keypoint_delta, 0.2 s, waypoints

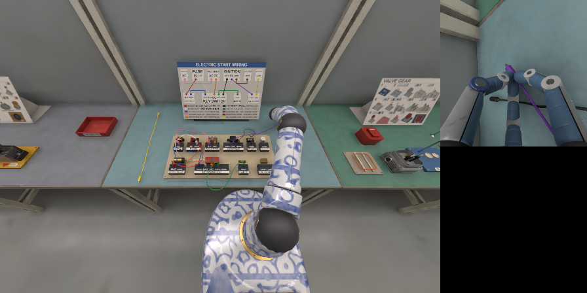R 463 730 757, 59 61 52, -46 79 -40, 2, tips 0 -8 147, 8 5 145, -8 4 145. Base. Head 0 55. Camera 769, 0 82 57, 100 0 0

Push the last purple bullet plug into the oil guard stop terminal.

R487466474497503498501496502t500502499i488496493m513496493 B500500500
